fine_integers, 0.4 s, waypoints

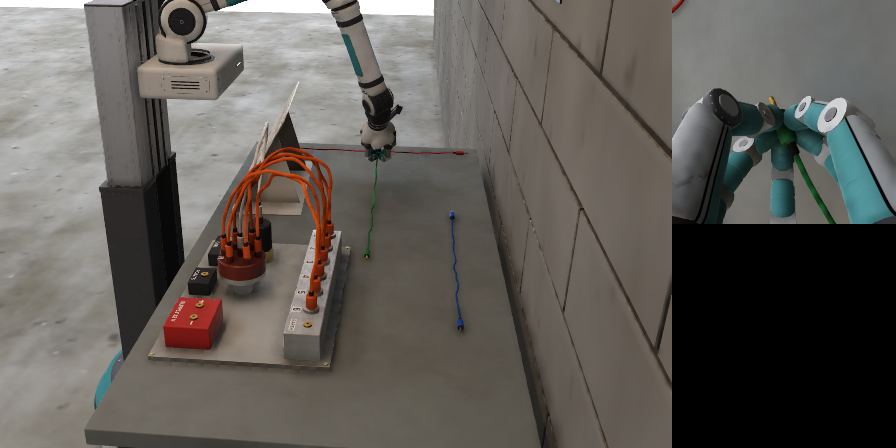R 558 253 68, 0 57 -82, 1 -82 -57, 12, tips 0 -14 143, 12 -3 145, 10 10 143, -9 10 143, -10 -3 146. Base. Camera 636 -1882 832, -9 90 -42, 100 10 0
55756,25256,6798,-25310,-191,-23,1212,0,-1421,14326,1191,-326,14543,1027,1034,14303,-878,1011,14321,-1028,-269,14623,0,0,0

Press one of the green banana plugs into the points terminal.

53547,17677,17590,-25556,-6461,11,0,0,-620,13918,-1507,582,12343,-872,-467,12803,1023,-487,12718,1922,716,12174,4,0,0
